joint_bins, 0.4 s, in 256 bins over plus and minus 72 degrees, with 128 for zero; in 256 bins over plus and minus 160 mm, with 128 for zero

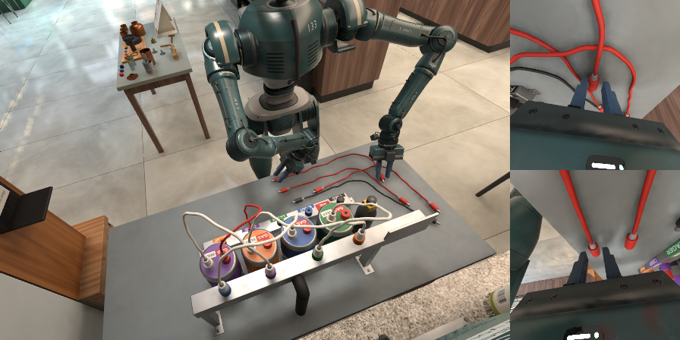R joints 60 6 -121 97 64 -101 16, 243 -111 26, 0 -61 -79, 100 2 -1, 28. L joints 69 62 -123 109 22 -33 -108, 386 282 21, 40 -14 -90, 33 95 -1, 26. Torso joints 476. Base. Camera 869 -318 868, -63 11 -76, 30 95 -10

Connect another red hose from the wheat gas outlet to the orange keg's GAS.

127 127 127 125 127 129 127 65 127 127 128 127 127 129 129 60 128 128 128 128
